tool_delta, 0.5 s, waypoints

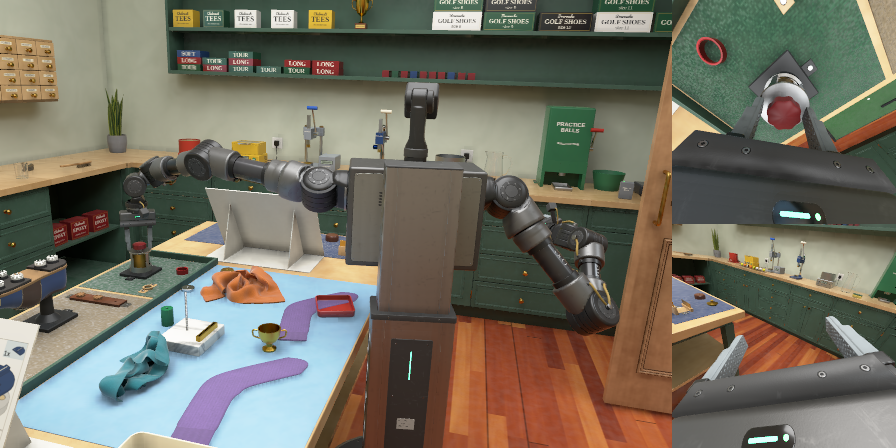R 667 446 1724, -30 7 95, 88 -38 30, 110. L -643 554 1677, 0 100 0, -93 0 -38, 55. Base. Camera 654, 1 26 97, 100 -4 0

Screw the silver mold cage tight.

R500500500 L500500500500500500477
